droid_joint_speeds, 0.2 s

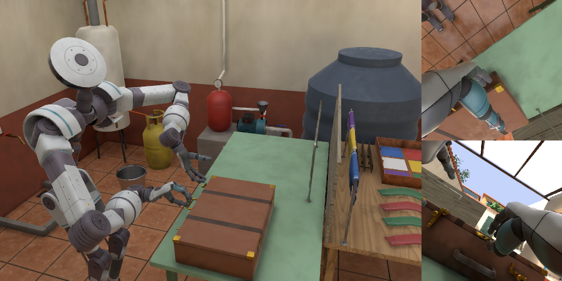R joints 79 36 -113 126 -51 -99 103, 579 -11 134, 86 5 -51, 51 4 86, 19, tips 21 37 153, 30 77 154, 6 77 154. L joints 100 61 -104 138 31 -75 -92, 598 218 182, 96 -1 -27, 27 0 96, 110, tips 21 8 153, 30 -123 155, 5 -123 155. Torso joints 499. Base. Camera 1132 -1256 1114, -29 85 -44, 95 31 -2

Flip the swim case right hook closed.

[-0.10, 0.06, 0.10, 0.10, -0.11, 0.01, -0.11, 0.68, 0.000, -0.029, -0.003, 0.000, 0.025, -0.001, 0.000, 0.025, -0.001, 0.05, 0.19, 0.01, 0.07, 0.04, 0.07, -0.09, 0.07, 0.000, 0.000, 0.000, 0.000, 0.000, 0.000, 0.000, 0.000, 0.000, -0.005, 0.000, 0.000, 0.00]
